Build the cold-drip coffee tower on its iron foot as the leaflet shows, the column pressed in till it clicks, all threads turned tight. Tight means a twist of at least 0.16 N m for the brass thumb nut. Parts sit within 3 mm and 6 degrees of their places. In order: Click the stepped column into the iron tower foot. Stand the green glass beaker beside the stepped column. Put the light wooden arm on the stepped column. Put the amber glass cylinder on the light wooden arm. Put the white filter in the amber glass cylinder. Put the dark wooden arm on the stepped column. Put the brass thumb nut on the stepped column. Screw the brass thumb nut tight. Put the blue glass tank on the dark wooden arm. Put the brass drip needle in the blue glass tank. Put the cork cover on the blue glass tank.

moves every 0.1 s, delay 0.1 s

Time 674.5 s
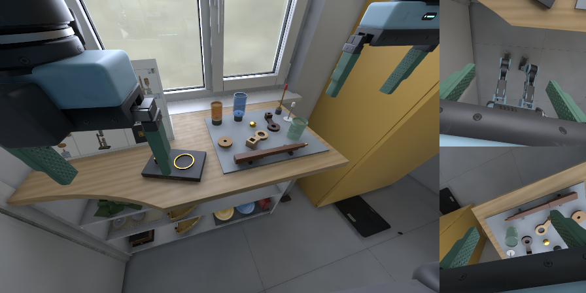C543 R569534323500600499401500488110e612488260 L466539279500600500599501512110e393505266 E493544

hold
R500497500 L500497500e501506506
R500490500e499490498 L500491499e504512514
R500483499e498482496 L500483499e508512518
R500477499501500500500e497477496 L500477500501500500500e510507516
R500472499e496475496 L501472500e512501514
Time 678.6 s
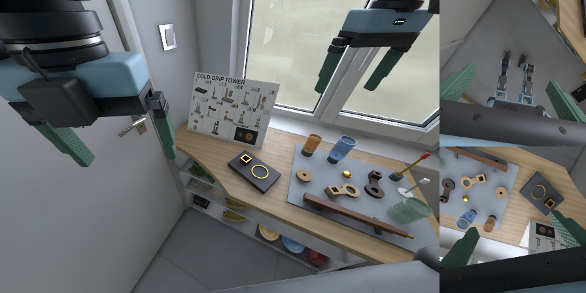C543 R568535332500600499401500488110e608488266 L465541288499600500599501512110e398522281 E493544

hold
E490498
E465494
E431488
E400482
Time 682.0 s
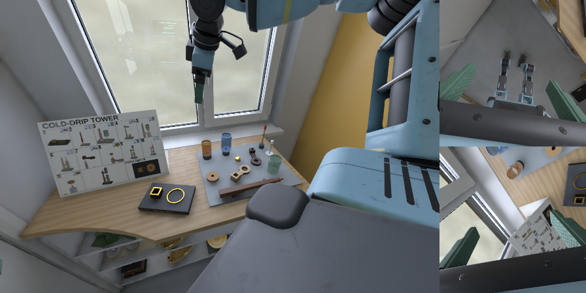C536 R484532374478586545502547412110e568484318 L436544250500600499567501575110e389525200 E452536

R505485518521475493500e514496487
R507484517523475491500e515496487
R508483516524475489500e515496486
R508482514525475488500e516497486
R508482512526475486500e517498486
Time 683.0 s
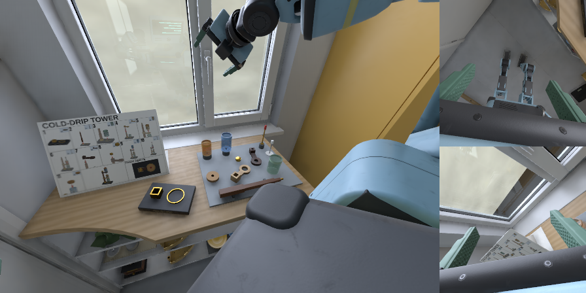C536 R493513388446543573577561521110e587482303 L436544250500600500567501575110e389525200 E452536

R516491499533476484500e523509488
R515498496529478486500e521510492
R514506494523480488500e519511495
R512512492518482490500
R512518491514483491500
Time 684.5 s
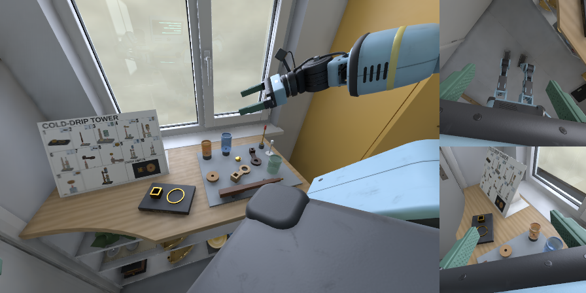C536 R518548368412546515509485598110e610500300 L436544250500600499567501575110e389525200 E452536

R520535481497488488500e505508502
R520532482497489490500e504507502
R520529483497490491500e504506502
R519526484497491491500e503506501
R517523485497492491500e503505501
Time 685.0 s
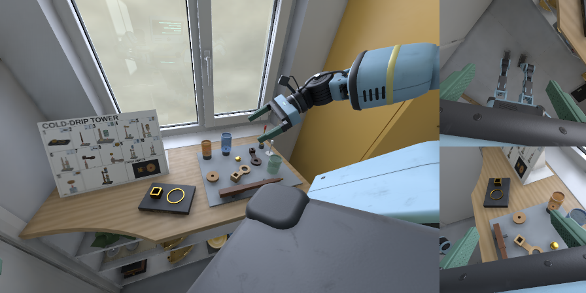C536 R529565358422562495486491599110e613504301 L436544250500600499567501575110e389525200 E452536

R516521487497494492500e502505502
R514517489497495494500e502503501
R512514491497495495500e501503502
R509510493498496496500e501503501
R506507495499497497500e501502501
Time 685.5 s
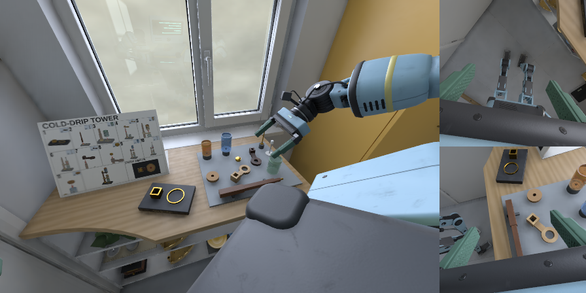C536 R537575351431570483475499597110e614506301 L436544250500600499567501574110e389525200 E452536

R504504497
hold
R500501500
hold
hold
R499509499500500499489
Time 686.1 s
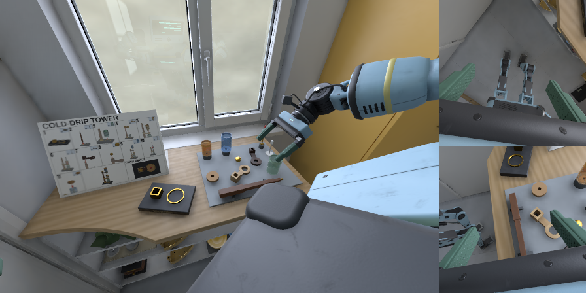C536 R538577350433572481473500596110e614506301 L436544250500600499567501575110e389525200 E452536

R497521499500500499465
R494536499
R492547499500500500460
R491554498500500500468
R492554498500500500476
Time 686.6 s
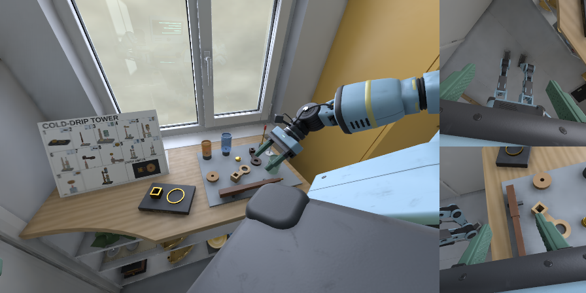C536 R534600349433572481473500596046e613515311 L436544250500600499567501575110e389525200 E452536

R493550498
R493541498
R495529499
R497519499500501499500
R499509499
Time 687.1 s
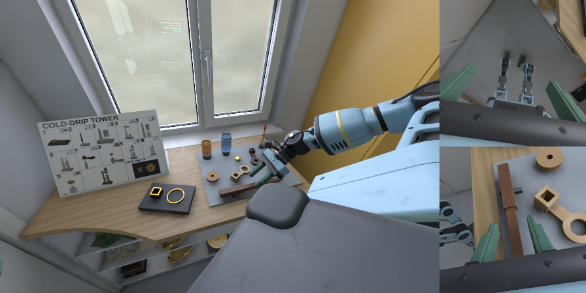C536 R532617348433572481473500596043e611526320 L436544250500600499567501575110e389525200 E452536

hold
hold
R496505498
R491511497500500500492
R488513496
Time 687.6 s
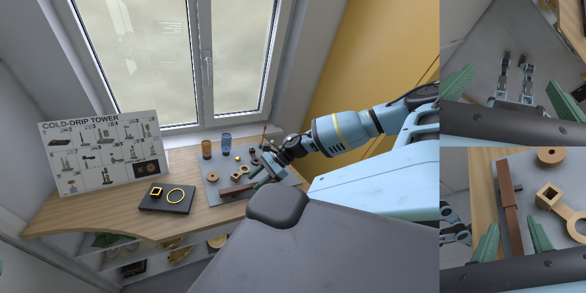C536 R530620348433572481473500596035e611528322 L436544250500600499567501575110e389525200 E452536

R488512496500500500494
R490510496
R493508498500500500471
R496505498
hold
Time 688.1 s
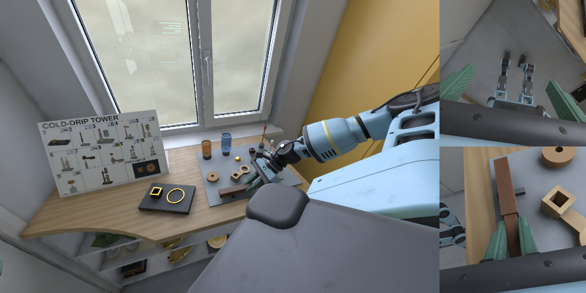C536 R525624346433572481473500596018e609532325 L436544250500600499567501574110e389525200 E452536

hold
R499501499
R499492499498497498500
R496482497496494495500
R486478494494488490500e493502508
R476479490492483485500e488526518
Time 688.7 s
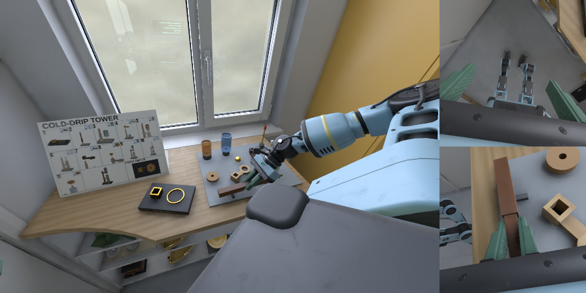C536 R521617344445577467461511591017e607531327 L436544250500600499567501575110e389525200 E452536

R472482492493482482500e482549525
R473485495496483481500
R473487495498484481500e460571528
R471487494500484481500e446565527
R467485494503481480500e428552527
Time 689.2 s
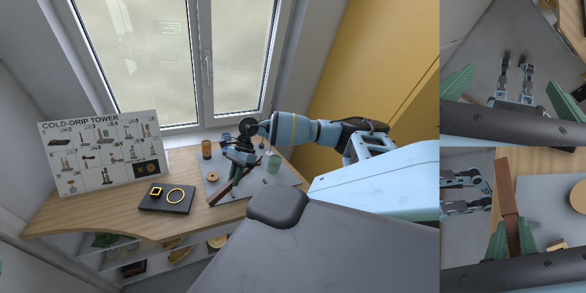C536 R508610341484587453444531577017e589562341 L436544250500600499567501574110e389525200 E452536

R466485495505480479500
R468485496507481482500
R473487497508484486500e442490514
R476488497509486489500e455469513
R478488499509487490500e460461510
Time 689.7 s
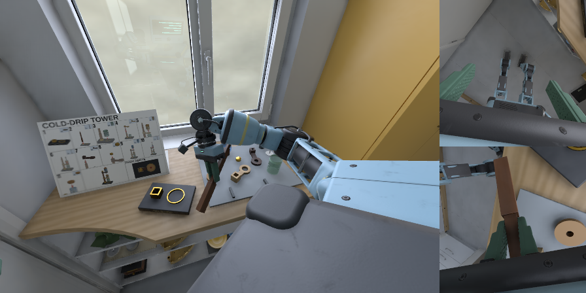C536 R491602340527591469432541561017e554566350 L436544250500600499567501574110e390525200 E452536

R474487499512485490500e454458505
R466484500517481489500e443452499
R459481501521479490500e436448491
R453480502524477493500e437446482
R449479502527475497500e440446473
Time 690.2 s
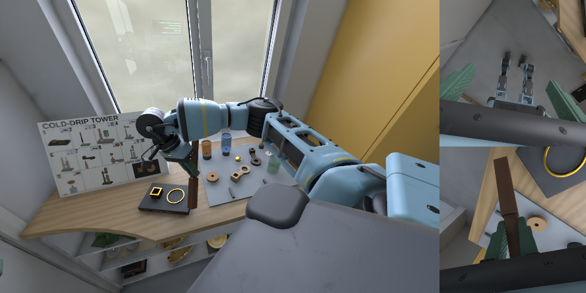C536 R473594340546588510420536548017e523540347 L436544250500600499567501575110e390525200 E452536

R445482502529474502500e446446466
R444488501527474507500e455455463
R445494500524475510500e467471469
R452500499518479511500
R463500499512485511500
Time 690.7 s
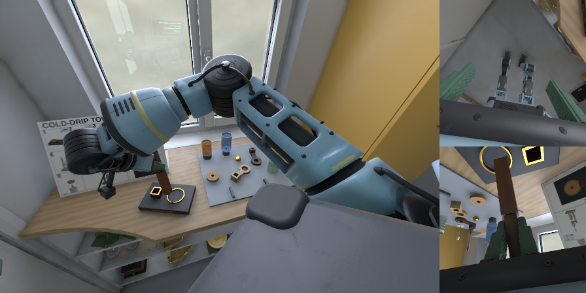C536 R444588341519573566402509518017e501521331 L436544250500600500567501574110e390525200 E452536

R477504498507490508500
R490503498
R497502499500498501500
hold
hold
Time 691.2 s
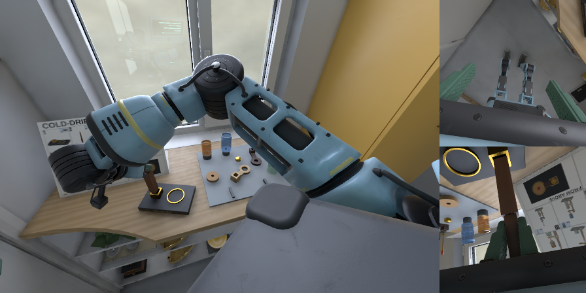C536 R437589341507570571400501509017e499521329 L436544250500600499567501575110e389525200 E452536

R501503501
R502506502501500500500
R502507502
R500507501
R500507500
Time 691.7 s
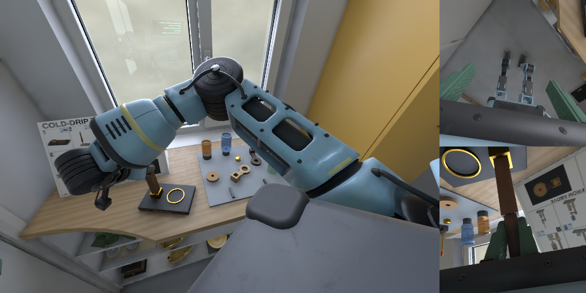C536 R438591341507569572400501509018e499523330 L436544250500600499567501575110e389525200 E452536

R500508500
hold
hold
hold
R500505500
R500510500
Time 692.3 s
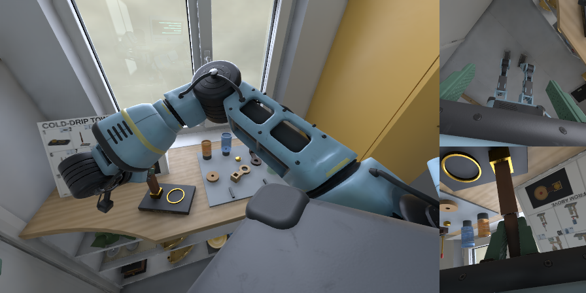C536 R438594341507569572400501509017e498524330 L436544250500600499567501575110e389525200 E452536

R500511500
R500508500
R500507500
R500510500
R500513501
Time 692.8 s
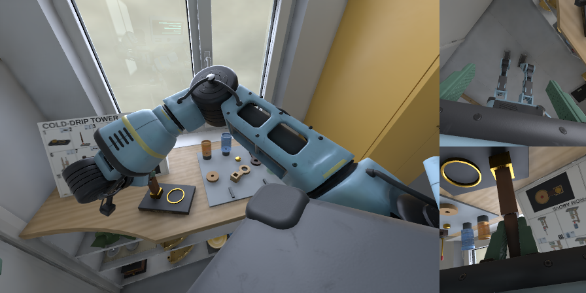C536 R437597341507568573400500509017e497526330 L436544250500600500567501574110e389525200 E452536

R500515501
R500515501
R500514500
hold
hold
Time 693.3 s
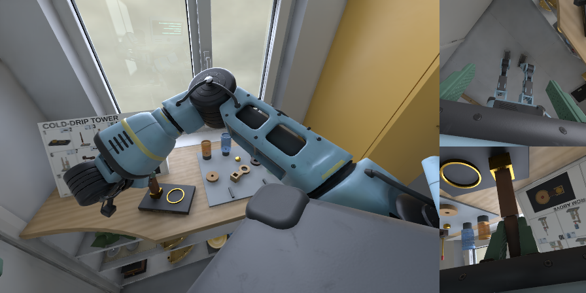C536 R437598342508568573400501510017e496527330 L435544250500600499567501575110e389525200 E452536

hold
R500508500
R500504500
R500501500
R500498500498500500500
R500497500
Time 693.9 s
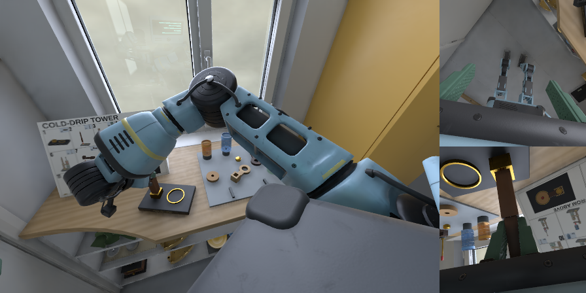C536 R438598341507568573400501510018e497526330 L436544250500600499567501574110e390525200 E452536

hold
hold
R500497500499500500518
hold
hold
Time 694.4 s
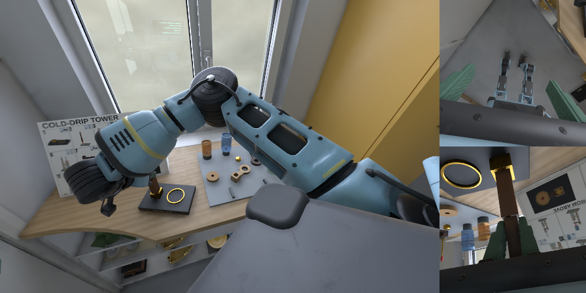C536 R438597341507569572400501510036e498526330 L436544250500600499567501574110e389525200 E452536

R500502499500500500500
R499498495
R499489487
R498480479
R498473472
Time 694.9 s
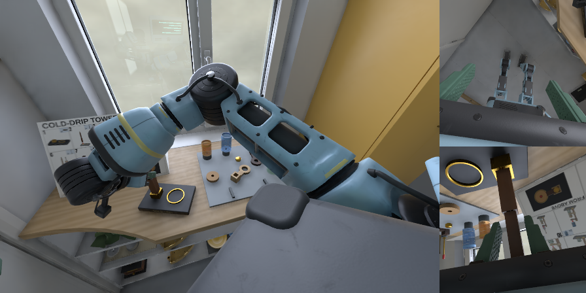C536 R437592336507569572400500510036e497523328 L436544250500600499567501574110e390525200 E452536

R507475473497505500504
R524483483494513501500e510486502
R541494498490520502505e523487513
R554503510487526504500
R560509516486529506506
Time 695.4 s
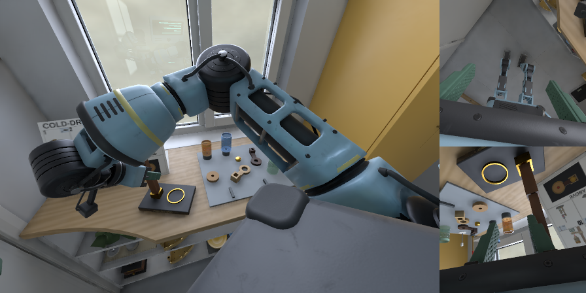C536 R453585330522578558407500536045e506517332 L436544250500600500567500575110e389525200 E452536

R562511517486531507500
R560511516487530508506
R559511516488530510500e569510525
R558510517490531511506
R558509517491531512500
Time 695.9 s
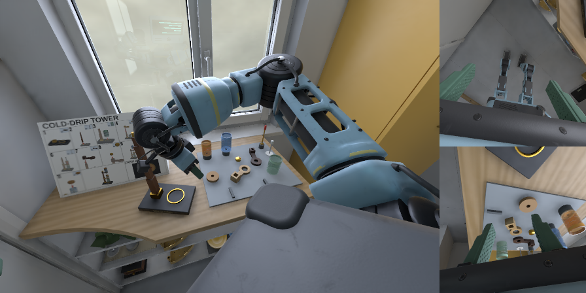C536 R485591339530593523441499581063e541523348 L435544250500600500567500575110e389525200 E452536

R557510517492530513506
R556509517494529514500
R554508518496529514506
R554508519497529514500
R554509520499529515506
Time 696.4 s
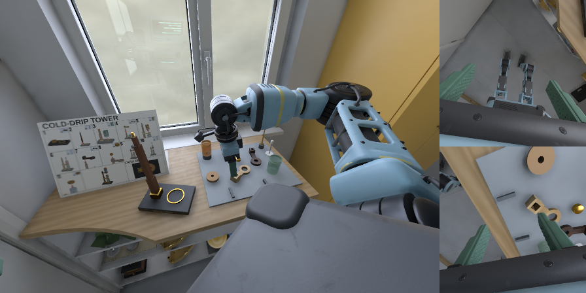C536 R518596350507600500499500600080e587540343 L435544250500600500567501575110e389525200 E452536

R553509520501529514500
R555508521502530514500
R555507522504530514500
R555507523506529513500e539540445
R555507524508529512500e529538446
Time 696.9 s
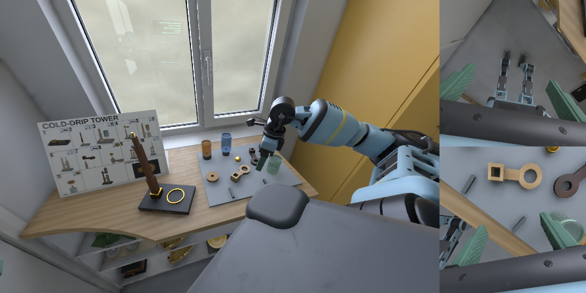C536 R545599361484598509547500588081e617562316 L436544250500600499567501574110e389525200 E452536

R551510524509529511500e521532450
R541515523509528510500e513524459
R527517520508524508500e507519470
R511517514507516505500e501514484
R501513509504508502500e500507494
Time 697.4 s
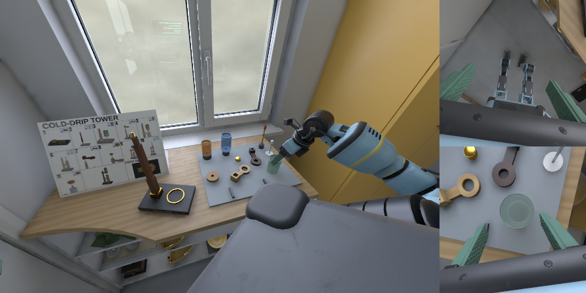C536 R563608372477591534582500557081e624575296 L436544250500600499567501575110e389525200 E452536

Re500502499
R499500501501501500500
hold
hold
R498507503
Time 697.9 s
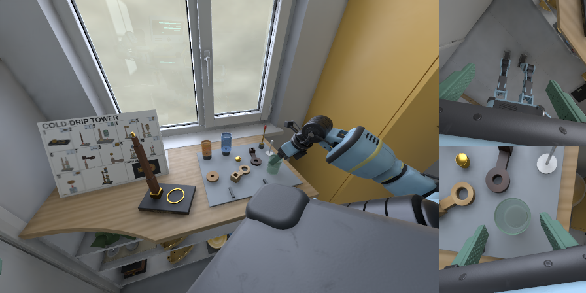C536 R563608373477591535583500555081e624576296 L436544250500600499567501575110e389525200 E452536

R497514506499500500494
R496516508
R496515507
R497513506500499500494
R498510504
